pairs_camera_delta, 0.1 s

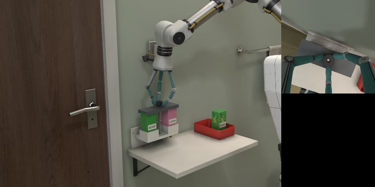R 75 37 1448, -8 93 36, 87 -11 49, 26, tips 0 -19 198, 18 10 199, -16 10 198. Camera 1351, -3 -97 -22

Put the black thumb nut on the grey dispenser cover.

position x=-1 y=-1 z=-1 rotation rx=+0.3 ry=-0.2 rz=+0.2 grip=-15 thumb thumb_x=+0 thumb_y=+7 thumb_z=-2 index index_x=-12 index_y=-5 index_z=-4 middle middle_x=+8 middle_y=-7 middle_z=-3
